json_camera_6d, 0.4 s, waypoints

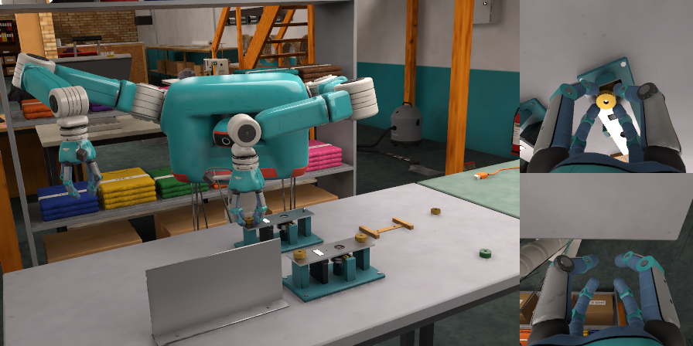R -423 43 1216, 6 96 27, -95 -3 31, 34, tips 0 -24 123, 24 0 123, 0 24 123, -24 0 123. L -26 108 1210, 5 96 28, -75 -15 64, 29, tips 0 22 123, 22 0 123, 0 -21 123, -22 0 123. Camera 522, -5 -96 -28
{"right": {"position": [-0.423, 0.043, 1.216], "rotation": [-0.312, 0.275, -0.909, -0.949, -0.034, 0.315], "gripper": 0.034, "thumb": [0.000, -0.024, 0.123], "index": [0.024, 0.000, 0.123], "middle": [0.000, 0.024, 0.123], "ring": [-0.024, 0.000, 0.123]}, "left": {"position": [-0.026, 0.108, 1.210], "rotation": [-0.655, 0.243, -0.715, -0.754, -0.152, 0.639], "gripper": 0.029, "thumb": [0.000, 0.022, 0.123], "index": [0.022, 0.000, 0.123], "middle": [0.000, -0.021, 0.123], "ring": [-0.022, 0.000, 0.123]}}

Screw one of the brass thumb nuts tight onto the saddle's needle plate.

{"right": {"position": [-0.422, 0.043, 1.217], "rotation": [-0.315, 0.287, -0.905, -0.948, -0.042, 0.317], "gripper": 0.034, "thumb": [0.000, -0.024, 0.123], "index": [0.025, 0.000, 0.123], "middle": [0.000, 0.023, 0.122], "ring": [-0.024, 0.000, 0.123]}, "left": {"position": [-0.027, 0.108, 1.210], "rotation": [0.212, 0.270, -0.939, -0.976, 0.107, -0.189], "gripper": 0.029, "thumb": [0.000, 0.021, 0.122], "index": [0.022, 0.000, 0.123], "middle": [0.000, -0.021, 0.122], "ring": [-0.022, 0.000, 0.123]}}
